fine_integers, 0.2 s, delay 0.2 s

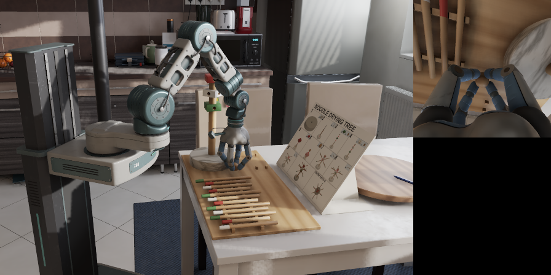R 394 312 805, 1 0 -100, 0 100 0, 23, tips 0 -19 157, 19 0 157, 0 23 158, -23 0 157. Base. Camera 816 -1087 1439, -34 88 -34, 93 36 1
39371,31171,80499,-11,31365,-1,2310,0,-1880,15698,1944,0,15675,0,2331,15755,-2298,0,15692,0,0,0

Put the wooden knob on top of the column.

38586,31515,90833,-185,31391,30,745,0,375,14345,-1219,100,13514,-100,-1376,13355,1154,100,13492,1,16,-2
